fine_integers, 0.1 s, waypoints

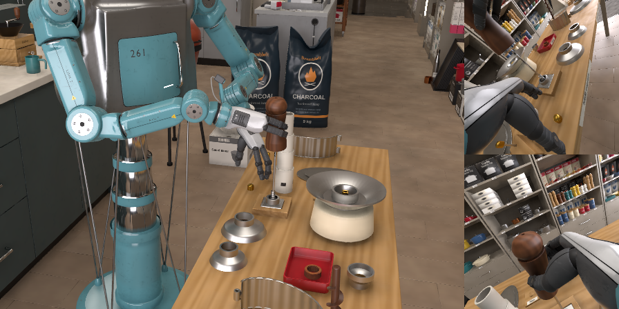R 493 131 1025, 2 91 -41, 100 -2 1, 38, tips 15 20 124, 21 72 125, 4 74 125. L 363 175 847, 0 0 -100, -100 6 0, 96, tips 15 12 123, 24 -106 124, 7 -106 125. Base. Camera 1386 -862 1490, -67 63 -38, 68 73 2
49276,13081,102497,-15247,-15079,-9954,3777,1540,2034,12435,2103,7237,12529,405,7385,12527,36302,17535,84676,21491,-22893,2,9600,1504,1193,12297,2364,-10606,12418,651,-10642,12527,0,0,0

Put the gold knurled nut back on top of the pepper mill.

49281,13120,102479,-15344,-15041,-9964,2280,1725,4018,11909,2067,6104,12303,362,6641,12344,36299,17502,84673,21553,-22929,67,9509,1503,993,12397,2288,-10557,12436,651,-10542,12527,43,-42,0
